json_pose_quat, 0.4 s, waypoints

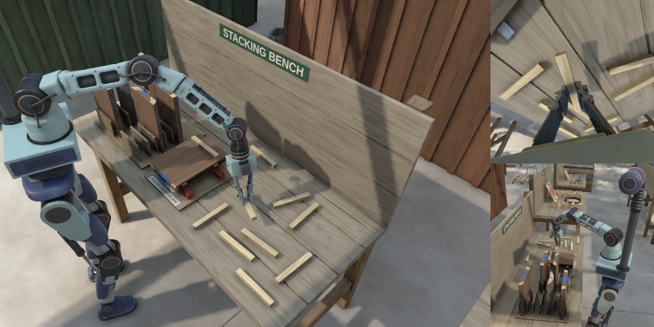R 602 -374 65, -1 -28 -96, 100 -8 2, 19. Base. Camera 191 -1221 1144, 31 65 -69, 90 -43 1
{"arm": {"position": [0.602, -0.374, 0.065], "rotation": [0.101, 0.727, 0.672, -0.097], "gripper": 0.019}, "base": [0.000, 0.000, 0.000]}

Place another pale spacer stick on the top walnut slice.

{"arm": {"position": [0.563, -0.328, 0.102], "rotation": [0.066, 0.885, 0.445, -0.122], "gripper": 0.001}}
